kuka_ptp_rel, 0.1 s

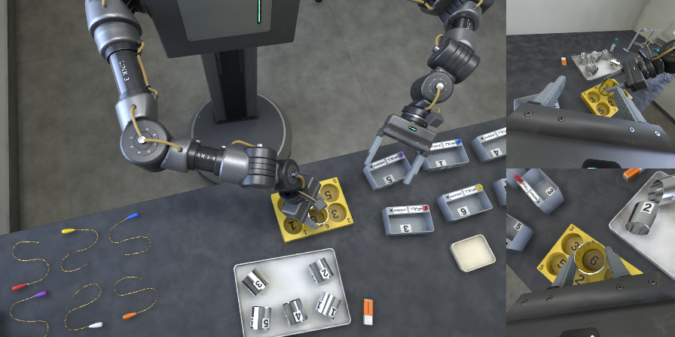R joints 81 -4 -89 73 -52 -21 -78, 598 164 79, 36 49 -80, 81 -58 1, 52. L joints 24 73 -20 126 -35 -10 -96, 539 325 209, 73 -55 -40, -59 -80 2, 89. Torso joints 741. Camera 753 -25 988, -32 4 -95, 15 99 -1

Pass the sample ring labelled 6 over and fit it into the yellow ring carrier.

R: PTP_REL {A1 -0.25, A2 0.03, A3 -0.17, A4 -0.06, A5 0.30, A6 -0.09, A7 -0.21}
R: GRIP(42.4)
